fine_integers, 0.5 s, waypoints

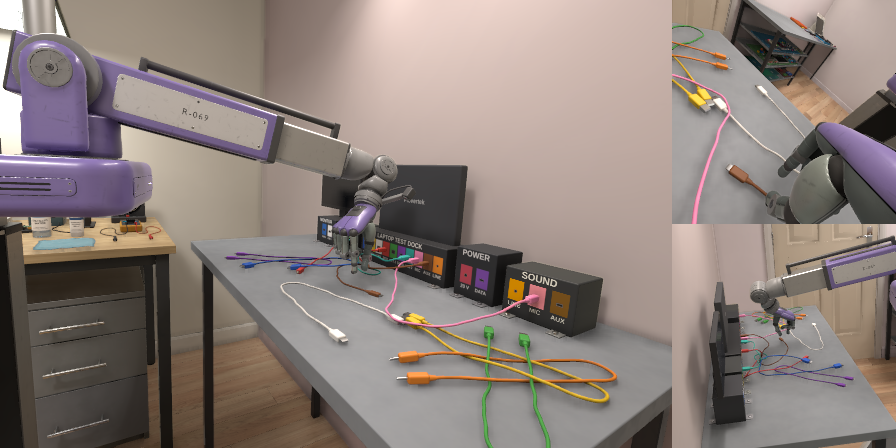R 572 -81 53, 7 -8 -99, -88 -48 -2, 5, tips 16 30 122, 15 65 123, 6 36 86, -8 32 78, -18 32 70. Base. Camera 262 -756 248, 35 93 -14, 94 -34 5
57201,-8101,5324,26680,-15850,1598,532,1555,3032,12202,1533,6506,12260,615,3622,8648,-830,3182,7793,-1841,3241,7047,0,0,0

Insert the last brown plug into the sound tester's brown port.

58777,-11833,1124,26675,-15938,1591,589,1595,3008,12252,1522,6493,12270,629,3571,8582,-841,3146,7708,-1812,3258,7063,1,1,-1
